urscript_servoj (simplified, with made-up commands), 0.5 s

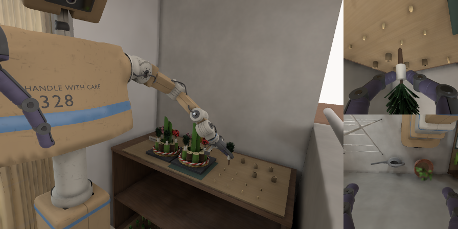R joints 141 34 -109 114 -84 42 75, 324 -248 465, 0 0 -100, 0 100 0, 126, tips 0 -74 146, 0 74 147. L joints -16 73 -17 99 -18 -57 34, 323 662 137, 38 61 -69, -85 52 -1, 11, tips 0 15 146, 0 -13 146. Torso joints 604. Base. Camera 592 -269 560, -56 80 -23, 81 58 5
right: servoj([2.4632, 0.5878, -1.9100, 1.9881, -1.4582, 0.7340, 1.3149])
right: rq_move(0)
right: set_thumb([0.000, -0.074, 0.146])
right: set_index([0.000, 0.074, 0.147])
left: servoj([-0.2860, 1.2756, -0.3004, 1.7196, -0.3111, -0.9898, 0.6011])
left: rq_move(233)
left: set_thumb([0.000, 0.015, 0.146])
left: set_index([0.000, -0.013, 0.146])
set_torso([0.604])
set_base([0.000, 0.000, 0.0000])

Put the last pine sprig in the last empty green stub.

right: servoj([2.4637, 0.5887, -1.9097, 1.9893, -1.4583, 0.7340, 1.3153])
left: servoj([-0.4787, 1.1677, -0.0454, 1.9692, -0.6441, -1.2996, 0.9304])
left: rq_move(255)
left: set_thumb([0.000, 0.007, 0.143])
left: set_index([0.000, -0.002, 0.142])
